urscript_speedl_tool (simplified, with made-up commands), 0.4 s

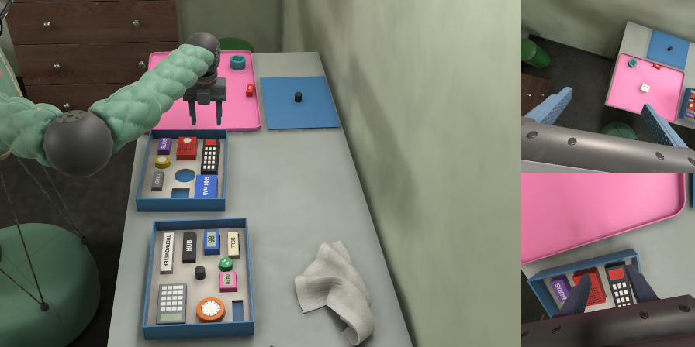R -131 885 1265, 0 100 0, 100 0 0, 56. L -329 488 1805, 43 90 6, 14 0 -99, 110. Base. Camera 966, 1 65 76, 100 -2 0

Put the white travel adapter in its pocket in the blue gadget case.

right: speedl(in_tool([0.273, -0.046, -0.001, 0.00, 0.01, 0.04]), a=5)
right: rq_move(124)
left: speedl(in_tool([-0.001, -0.002, 0.000, 0.00, 0.00, 0.00]), a=5)
left: rq_move(0)
set_base([0.000, 0.000, 0.000])
